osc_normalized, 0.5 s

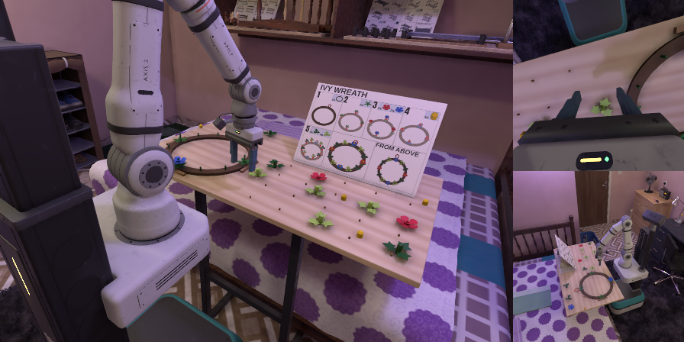R 364 -65 97, 1 1 -100, 18 98 1, 67. Base. Camera -304 -523 506, 75 46 -47, 54 -84 4

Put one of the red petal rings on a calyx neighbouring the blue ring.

[0.137, -0.732, -0.001, -0.003, 0.011, -0.090, -0.21, 0.000, 0.000, 0.000]
